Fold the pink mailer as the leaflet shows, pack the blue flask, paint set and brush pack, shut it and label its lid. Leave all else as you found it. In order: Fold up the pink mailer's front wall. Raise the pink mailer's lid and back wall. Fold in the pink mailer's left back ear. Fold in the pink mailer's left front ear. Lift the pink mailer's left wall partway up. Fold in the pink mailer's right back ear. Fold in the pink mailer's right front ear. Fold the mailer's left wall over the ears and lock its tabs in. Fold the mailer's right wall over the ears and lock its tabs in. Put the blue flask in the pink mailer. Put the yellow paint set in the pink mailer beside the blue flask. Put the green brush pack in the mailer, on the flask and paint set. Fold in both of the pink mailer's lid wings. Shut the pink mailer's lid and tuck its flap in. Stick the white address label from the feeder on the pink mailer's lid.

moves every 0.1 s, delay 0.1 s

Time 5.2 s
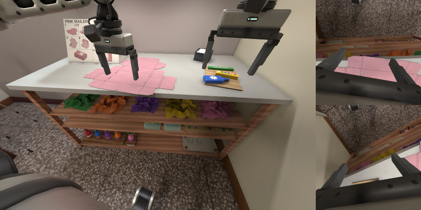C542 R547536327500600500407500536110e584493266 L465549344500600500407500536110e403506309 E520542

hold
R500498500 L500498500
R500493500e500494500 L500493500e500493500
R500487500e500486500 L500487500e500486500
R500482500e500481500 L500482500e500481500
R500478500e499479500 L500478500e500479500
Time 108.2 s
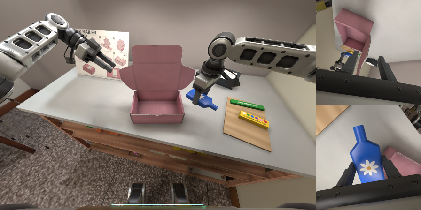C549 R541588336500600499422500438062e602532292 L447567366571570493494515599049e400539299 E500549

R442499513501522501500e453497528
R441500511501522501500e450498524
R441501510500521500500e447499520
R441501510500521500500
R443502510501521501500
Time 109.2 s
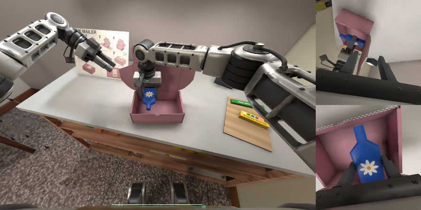C549 R487598346501600499400501502062e550536310 L447567366571570493494515599049e400539299 E500549

R501541500e497519497
R501531500e497513498
R501520500e499510498
R500509500e499504499
Re499500500
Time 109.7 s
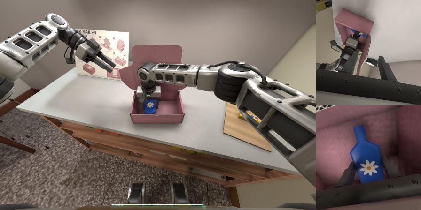C549 R488616347500600500400500501062e547546309 L447568366571570493494515599049e400540299 E500549

hold
hold
R501500500500500500512
hold
R500500500
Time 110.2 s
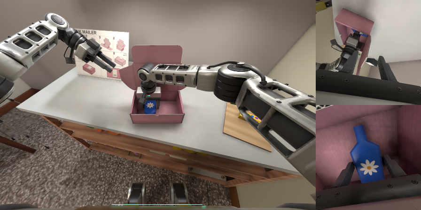C549 R488616347500600500400500501074e547546309 L447567366571570493494515599049e400540299 E500549

hold
R500498500
R500489500
R500477500
R500465500
R501457500
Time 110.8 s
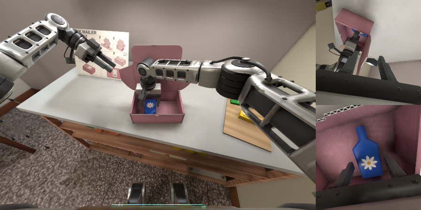C549 R488609347500600500400500501074e548544310 L447567366571570493494515599049e400540299 E500549

R505454499500499500500
R513458497500497500500
R531473494500494500500e534484500
R548488492500490500500e549491496
R555495490499488500500e555496491
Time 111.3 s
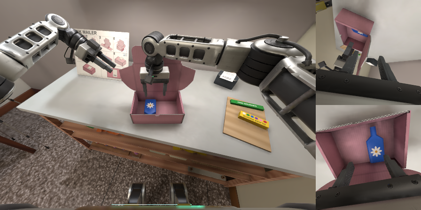C549 R498590345500600501400500494074e558534310 L447568366571570493494515599049e400540299 E500549

R556498490499488500497e553499487
R557498490500489500500e551498483
R557498490500489499500e549499479
R557498490499488499500e547500475
R557500490499488500500e545500471
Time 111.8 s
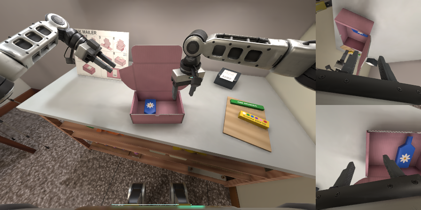C549 R529588339500600501404500472071e587532302 L447568366571570493494515599049e400540299 E500549

R557503491500488500500e540501470
R556505493500488499497e535501469
R556508494499489499500
R556510494499489500500
R556511495500488500500
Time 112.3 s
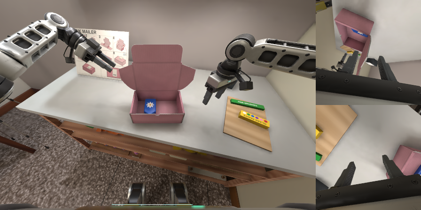C549 R560589334500600500413500451068e609532284 L447567366571570493494515599049e400539299 E500549

R556512495500488500497
R555512495500488499500
R555512495500488499500e515499472
R556511495500488500500
R556511495500488500497
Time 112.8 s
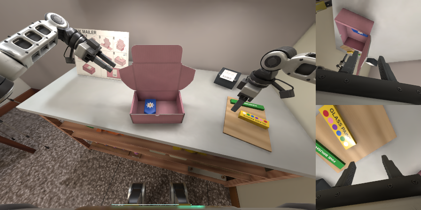C549 R588596331500600500425500434065e620534267 L447567366571570493494515599049e400539299 E500549

R555512495500489499500
R552511495501489499500
R541509496500491500500
R529506497500494500500
R515503499500497499500
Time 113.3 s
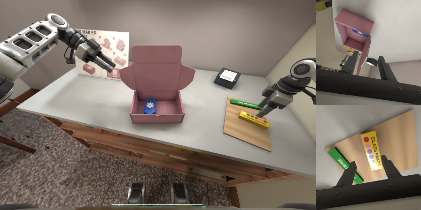C549 R618602328499600500440500420062e624536258 L447567366571570493494515599049e400540299 E500549

R504501499500499499497
R500500500
hold
hold
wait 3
R492507496
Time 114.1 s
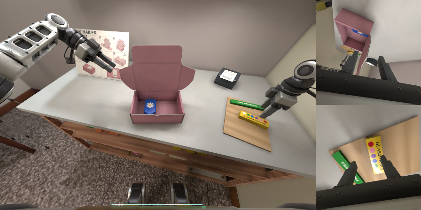C549 R621603328500600500442500419059e624536257 L447567366571570493494515599049e400540299 E500549

R486514492500499500500
R488519492
R491521494
R495520497
R499517500
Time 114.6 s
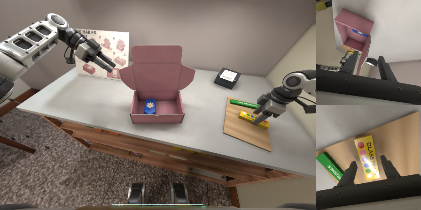C549 R615612325500600500442500418059e624537256 L447567366571570493494515599049e400540299 E500549

R500510500
R500503500
hold
R500500500500499500474
hold
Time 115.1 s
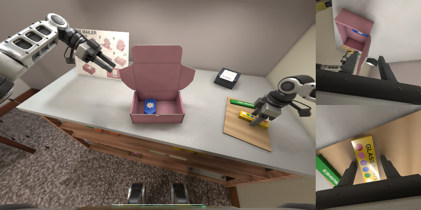C549 R615615325500600500442500418059e624538257 L447567366571570493494515599049e400540299 E500549

hold
hold
R500500500500500500493
R500500500500500500504
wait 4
R500488500
R498475500500501500500
R486468502500504500500
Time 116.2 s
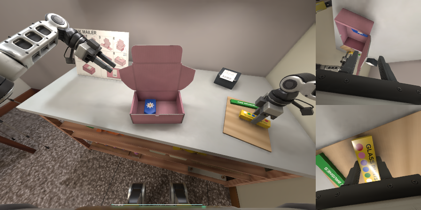C549 R615612325500600500443500418038e624538256 L447567366571570493494515599049e400540299 E500549

R472467504500507500500e500491505
R457474507500511500500
R447482508500514501500
R442487508500515501500
R441487509500516500500
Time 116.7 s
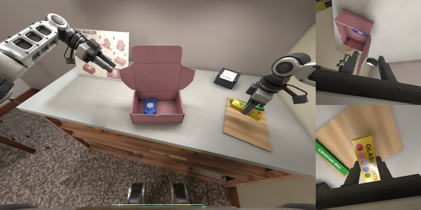C549 R594598328500600500428500430038e623535260 L447568366571570493494515599049e400540299 E500549

R442487509500516500500
R442487509500515501500e481495535
R442487508500515501500e478494536
R442487508500516500500e472494537
R442489509500516500500e469497537
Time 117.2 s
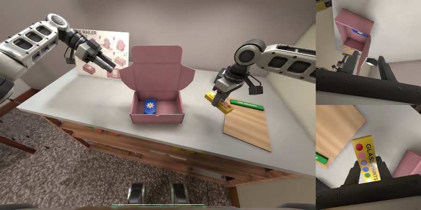C549 R561591333500600500411500454038e613533279 L447568366571570493494515599049e400540299 E500549

R442492510500515501500e465496536 Le500498501
R442495510500515501500
R441497511500516500500
R441499511500516500500
R442502511501515501500
